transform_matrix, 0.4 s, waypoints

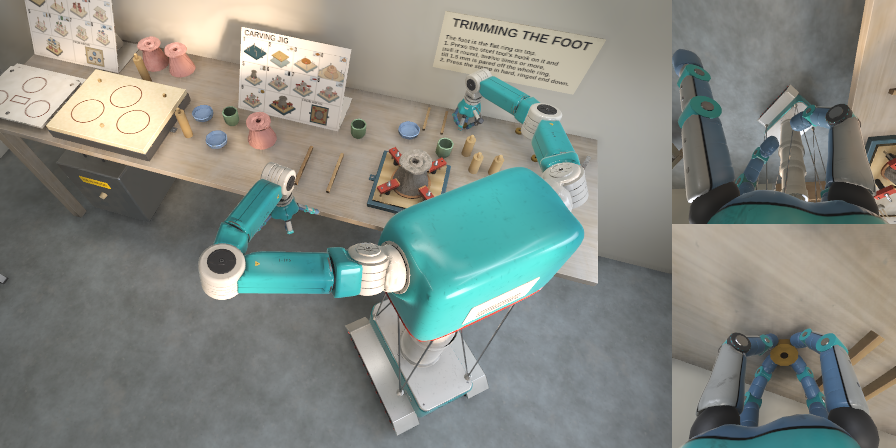R 586 -430 12, 1 -1 -100, 83 56 0, 23, tips 0 -18 122, 18 0 122, 0 18 122, -18 0 123. L 352 377 174, 0 1 -100, 100 -5 0, 22, tips 0 18 111, 94 0 110, 0 -17 111, -94 0 110. Base. Camera -308 513 1256, 47 -21 -86, -41 -91 0
right matrix: -0.559 0.829 0.007 0.586 0.829 0.559 -0.005 -0.430 -0.008 0.003 -1.000 0.012; gripper: 0.023; thumb: 0.000 -0.018 0.122; index: 0.018 0.000 0.122; middle: 0.000 0.018 0.122; ring: -0.018 0.000 0.123
left matrix: 0.054 0.999 0.000 0.352 0.998 -0.054 0.012 0.377 0.012 0.000 -1.000 0.174; gripper: 0.022; thumb: 0.000 0.018 0.111; index: 0.094 0.000 0.110; middle: 0.000 -0.017 0.111; ring: -0.094 0.000 0.110
base: 0.000 0.000 0.000

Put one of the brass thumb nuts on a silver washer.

right matrix: -0.560 0.829 0.010 0.585 0.829 0.560 -0.004 -0.430 -0.009 0.006 -1.000 0.046; gripper: 0.008; thumb: 0.000 -0.008 0.118; index: 0.005 0.000 0.116; middle: 0.000 0.004 0.115; ring: -0.003 0.000 0.115
left matrix: 0.054 0.999 0.001 0.352 0.998 -0.054 0.012 0.377 0.012 0.000 -1.000 0.174; index: 0.097 0.000 0.108; ring: -0.097 0.000 0.108
